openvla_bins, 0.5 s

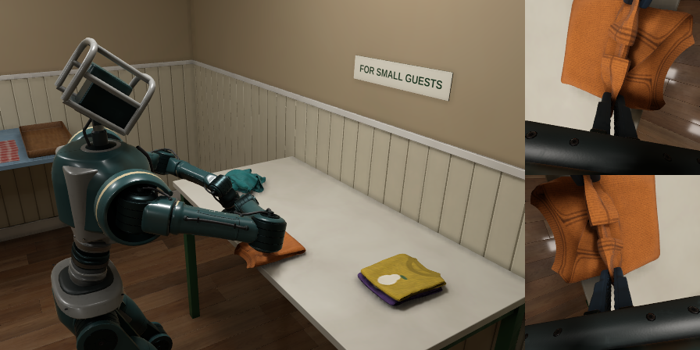R 20 236 1539, 33 68 66, 76 -60 24, 6. L -44 196 1642, 46 76 45, -76 60 -23, 7. Base. Camera 874, 0 -92 -38

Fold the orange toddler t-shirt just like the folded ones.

118 152 130 138 134 113 9 116 151 131 137 135 113 16 128 128 128
